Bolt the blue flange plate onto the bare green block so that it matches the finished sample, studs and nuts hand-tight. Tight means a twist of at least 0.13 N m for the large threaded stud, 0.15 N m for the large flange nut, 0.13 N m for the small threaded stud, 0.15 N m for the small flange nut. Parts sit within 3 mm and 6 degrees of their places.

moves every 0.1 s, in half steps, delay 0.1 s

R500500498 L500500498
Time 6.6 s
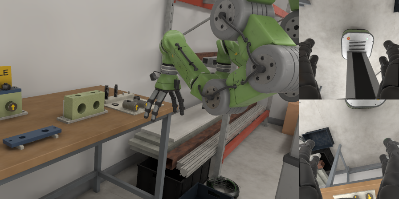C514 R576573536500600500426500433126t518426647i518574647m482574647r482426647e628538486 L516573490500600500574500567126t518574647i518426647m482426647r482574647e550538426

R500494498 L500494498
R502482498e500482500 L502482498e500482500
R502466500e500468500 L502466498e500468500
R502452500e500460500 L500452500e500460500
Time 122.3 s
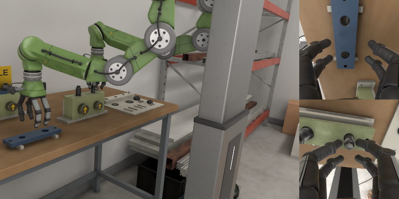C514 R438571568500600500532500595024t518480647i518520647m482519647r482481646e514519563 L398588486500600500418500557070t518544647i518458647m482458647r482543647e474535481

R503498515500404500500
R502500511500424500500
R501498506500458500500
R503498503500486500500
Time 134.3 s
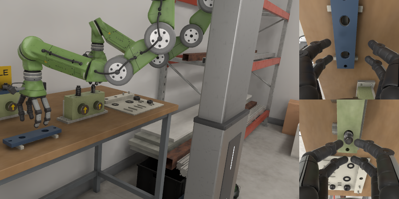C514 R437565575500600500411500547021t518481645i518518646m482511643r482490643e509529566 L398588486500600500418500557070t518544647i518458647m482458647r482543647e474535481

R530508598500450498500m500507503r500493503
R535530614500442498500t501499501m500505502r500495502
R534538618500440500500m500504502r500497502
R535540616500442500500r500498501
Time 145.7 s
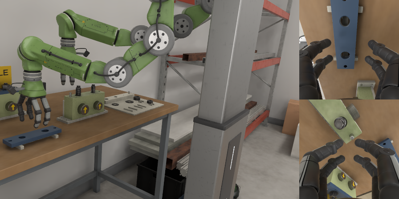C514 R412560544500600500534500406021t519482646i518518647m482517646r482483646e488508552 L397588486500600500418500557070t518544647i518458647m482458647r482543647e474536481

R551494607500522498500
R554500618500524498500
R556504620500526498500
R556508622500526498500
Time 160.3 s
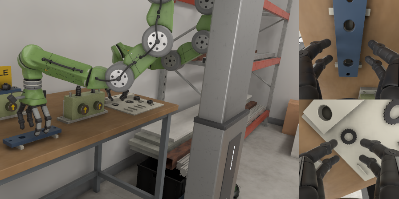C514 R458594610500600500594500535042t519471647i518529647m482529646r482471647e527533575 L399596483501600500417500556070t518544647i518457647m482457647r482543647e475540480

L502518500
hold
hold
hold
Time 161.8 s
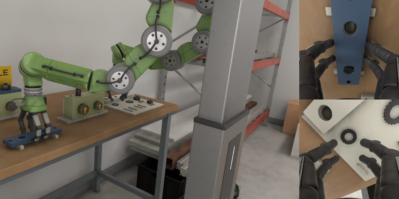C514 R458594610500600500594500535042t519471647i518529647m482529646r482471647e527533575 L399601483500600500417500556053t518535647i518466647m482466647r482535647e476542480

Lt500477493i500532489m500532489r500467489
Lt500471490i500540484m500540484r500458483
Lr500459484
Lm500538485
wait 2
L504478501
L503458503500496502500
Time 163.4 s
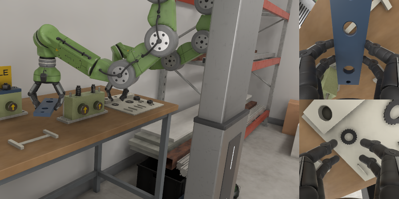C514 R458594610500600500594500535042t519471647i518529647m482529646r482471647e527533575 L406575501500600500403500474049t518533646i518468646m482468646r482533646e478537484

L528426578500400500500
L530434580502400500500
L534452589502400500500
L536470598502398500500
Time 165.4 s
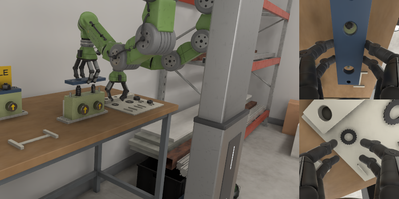C514 R458594610500600500594500535042t519471647i518529647m482529646r482471647e528533575 L427562560500600499582500443049t518533646i518468646m482468646r482533646e476526507

L502518498e500506498
L502516498e501504496
L504516499e501504496
L504514499
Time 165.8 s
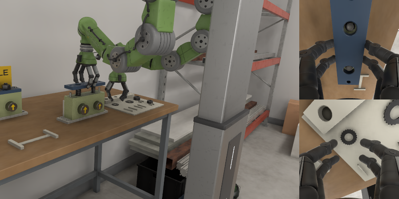C514 R458594610500600500594500535042t519471647i518529647m482529646r482471647e528533575 L427568561500600500582500443049t518533646i518468646m482468646r482533646e477529506

L503516497
L502514498
L502516498
L502514498
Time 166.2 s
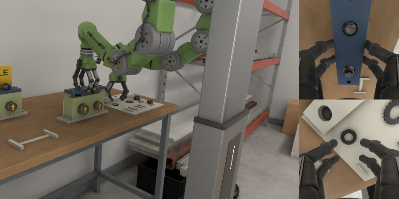C514 R458594610500600500594500535042t519471647i518529647m482529646r482471647e528533575 L427573560500600499582500443049t518533646i518468646m482468646r482533646e477531506

L502512498
L502504498
hold
hold
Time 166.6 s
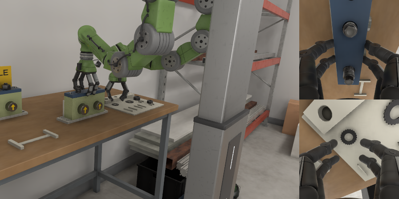C514 R458594610500600500594500535042t519471647i518529647m482529646r482471647e528533575 L427576560500600500582500443049t518533646i518468646m482468646r482533646e478533505

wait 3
L503494497
hold
hold
L502500498t500479494i500530490m500530490r500469489
Lt500493499i500511498m500511498r500489498
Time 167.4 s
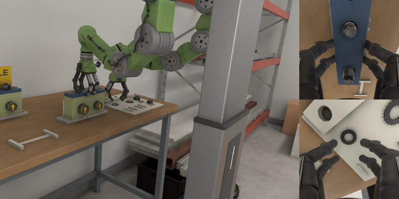C514 R458594610500600500594500535042t519471647i518529647m482529646r482471647e528533575 L427576560500600500582500443049t518533646i518468646m482468646r482533646e478533505

Lt500501500i500499500m500499500r500500501
Lt500501500i500499500m500499500r500501500
L502500498498502498500t500502500i500499500m500499500r500501500
L502496498t500502500i500499500m500499500r500502500
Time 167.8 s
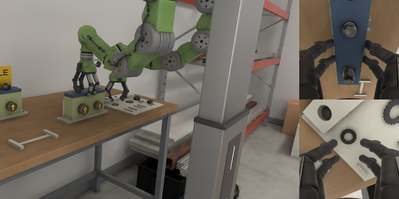C514 R459594610500600500594500535042t519471647i518529647m482529646r482471647e527533575 L427576560500600500582500443054t518535646i518465646m482465646r482535647e478533505

L502476498500500500500t500505500i500494500m500494500r500505500
L501452496t500507500i500491500m500492500r500508500
Re498502502 L498432489500498500500i500493500r500506500e493456503
L492428478i500497500
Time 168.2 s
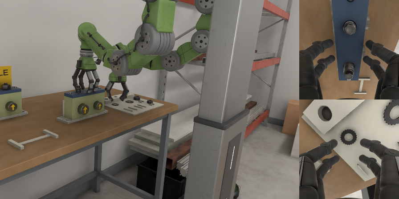C514 R458594610500600500594500535042t519471647i518529647m482529646r482471647e527533575 L427571560500600500582500443064t518540646i518460646m482461646r482540647e477531506

L474450449
L456478419
L445494396
L439502385500500500500
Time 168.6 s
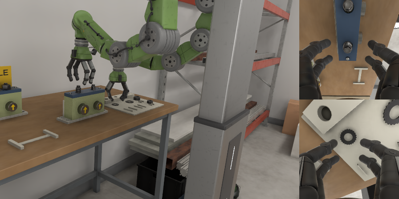C514 R459594610500600500594500535042t519471647i518529647m482529646r482471647e527534575 L422561550500600500582500443070t518543646i518457646m482457646r482543647e476524502

L436508380
L437510382
L439510385
L440508387
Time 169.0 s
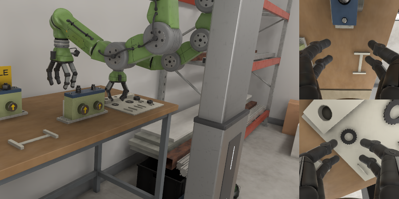C514 R458594610500600500594500535042t519471647i518529647m482529646r482471647e527534575 L408562526501600501582500443070t518543646i518457646m482457646r482543647e473524493

L452508410
L466506438
L484502468
hold
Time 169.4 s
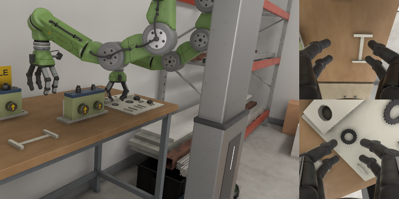C514 R458594610500600500594500535042t519471647i518529647m482529646r482471647e527534575 L397564507501600500582500443070t518543646i518457646m482457646r482543647e468524488

hold
hold
hold
hold
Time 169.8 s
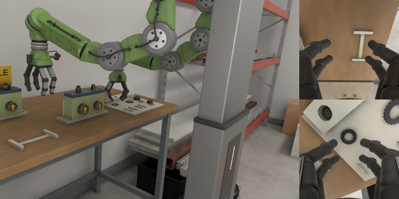C514 R458594610500600500594500535042t519471647i518529647m482529646r482471647e527534575 L396564506500600500582500443070t518543646i518457646m482457646r482543647e468524487

hold
L502498500
hold
hold
R502514498e498518502
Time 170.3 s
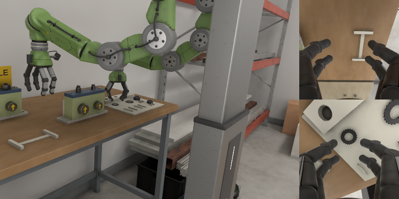C514 R458594610500600500594500535042t519471647i518529647m482529646r482471647e527534575 L396564506500600500582500443070t518543646i518457646m482457646r482543647e468524488

R502528498e498518500
R502534498
R500528500
R502520498
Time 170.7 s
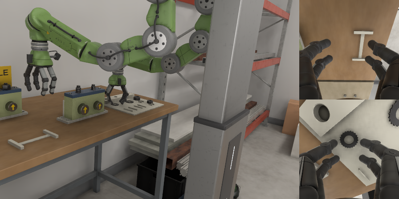C514 R458600610500600500594500535042t519471647i518529647m482529646r482471647e527536575 L396564506500600500582500443070t518543646i518457646m482457646r482543647e467525488

R502506500
hold
hold
Rt500506500i500494500m500495500r500505500
Rt500511500i500489500m500489500r500511500
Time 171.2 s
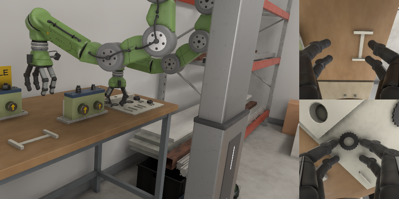C514 R458601610500600500594500535042t519471647i518529647m482529646r482471647e527537575 L396564506500600500582500443070t518543646i518457646m482457646r482543647e467525488

Rt500512500i500488500m500489500r500512500
Rt500502499i500497499m500498499r500503499
Rt500508497i500487496m500490497r500510497
R502502498t500508498i500486496m500489497r500511497
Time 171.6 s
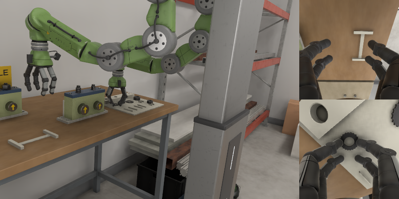C514 R458601610500600500594500535024t519482647i518521647m482519646r482481646e527537575 L396564506500600500582500443070t518543646i518457646m482457646r482543647e467525488

Rt500510498i500486496m500489497r500511497
Rt500510497i500484495m500493497r500507497
Rt500511496i500483494m500495498r500505498
Ri500481493m500496498r500504498
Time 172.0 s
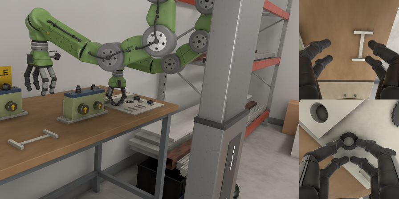C514 R458601610500600500594500535023t519482647i518521647m482508643r482492643e527537575 L396564506500600500582500443070t518543646i518457646m482457646r482543647e467525488

Rt500513495i500480492m500495498r500505498
R502492498i500479492m500494498r500506498
R502474498t500514494i500477491m500493497r500506497
R499450496t500515494i500476491m500492497r500507497
R495428485t500516493i500475490m500492496r500509496
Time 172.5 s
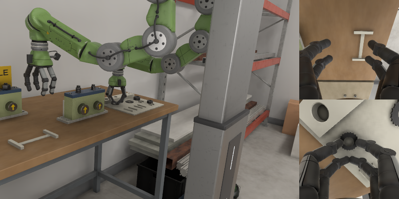C514 R458599610500600500594500535023t519482647i518520647m482506642r482494642e527536575 L396564506500600500582500443070t518543646i518457646m482457646r482543647e467525488

R487410466t500517493i500474489m500491496
R477400446t500518492i500473488m500490495r500510495
R469400436
R469406434i500474488
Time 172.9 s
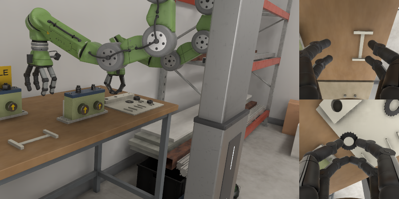C514 R455581603499600500594500535023t519482647i518520647m482506642r482494642e526532574 L396564506500600500582500443070t518543646i518457646m482457646r482543647e467525488

R472420439
R475440446t499517493i500474489m500491496
R469458434
R460470412
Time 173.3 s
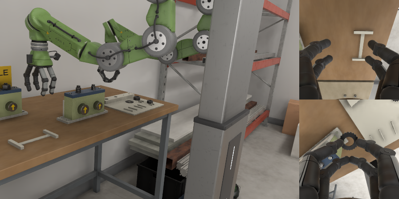C514 R448565591500600500594500535023t519482647i518520647m482506642r482494642e520524570 L396564506500600500582500443070t518543646i518457646m482457646r482543647e467525488

R455478404e462476469
R461490416e467482472
R471502434e476494478
R479510453
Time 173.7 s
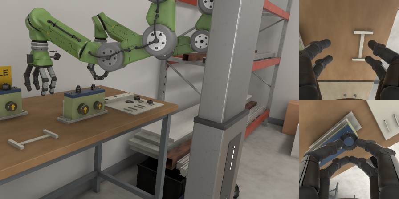C514 R439560573501600500594499535023t518482647i518520647m482506642r482494642e513519564 L396564506500600500582500443070t518543646i518457646m482457646r482543647e468525488

R490510471
R498504489
hold
hold
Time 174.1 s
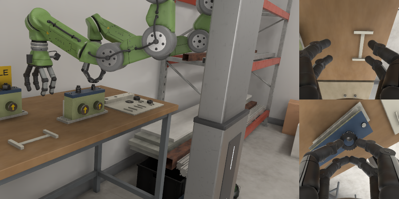C514 R435563565501600500594499535023t518482647i518520647m482506642r482494642e510520562 L396564506500600500582500443070t518543646i518457646m482457646r482543647e467525488

R504500501500498502500
hold
hold
R503506503
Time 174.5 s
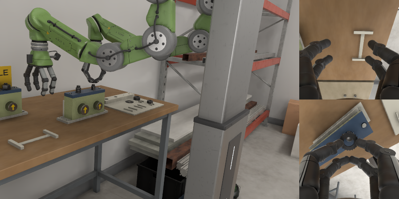C514 R436563566500600500593500536023t518482647i518520647m482506642r482494642e510520562 L396564506500600500582500443070t518543646i518457646m482457646r482543647e467525488

R503516505
R503520505
R502518502
R502518500
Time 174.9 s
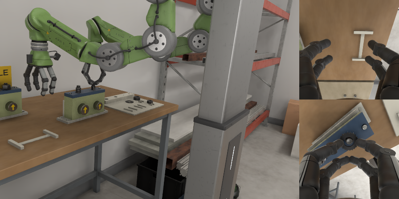C514 R435566566500600500593500536023t518482647i518520647m482506642r482494642e511522562 L396564506500600500582500443070t518543646i518457646m482457646r482543647e467525488

R504520499
R504522499
R504520501
hold
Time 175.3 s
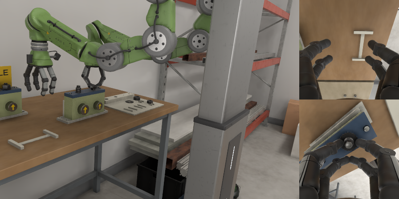C514 R435570566500600500593500536022t518482647i518520647m482506642r482494642e511524562 L396564506500600500582500443070t518543646i518457646m482457646r482543647e467525488

R504502501
hold
hold
Rt500514494i500478491m500494497r500506497
R502500500500502500500t500503498i500491496m500507502r500493502
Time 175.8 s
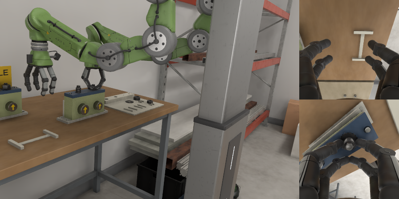C514 R435571566500600500593500536022t518482647i518520647m482506642r482494642e511525562 L396564506500600500582500443070t518543646i518457646m482457646r482543647e467525488

Rt500490500i500507499m500522504r500478504
Rt500485500i500513500m500526504r500474504
Rt500485501i500516501
Rt500492500i500509500
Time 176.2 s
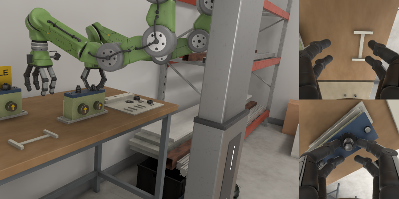C514 R435572566500600500594500535035t518474646i518525646m482523646r482477646e511525562 L396564506500600500582500443070t518543646i518457646m482457646r482543647e467525488

R504498501t500498500i500503500
R504494501t500501500
R504476501
R504456501
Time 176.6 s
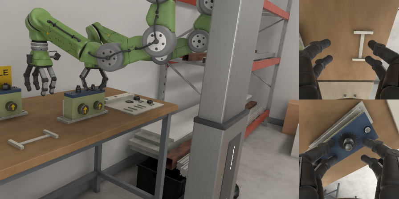C514 R435571566500600500594500535051t518466647i518533647m482532646r482468646e511525562 L396564506500600500582500443070t518543646i518457646m482457646r482543647e467525488

R507442508500504500500
R509442514500512500500
R516464530500528500500
R525494546500546498500
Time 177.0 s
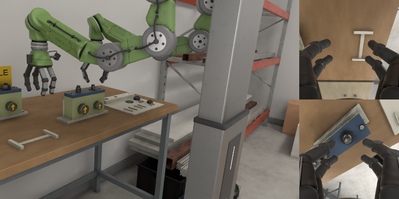C514 R436561567499600500595501531050t518467647i518533647m482533646r482468646e511520563 L396564506500600500582500443070t518543646i518457646m482457646r482543647e467525488

R537520567498568498500e521516525
R544534583498586500500e533524529
R547544594500596500500e532536531 Le498498502
R550548599500602498500
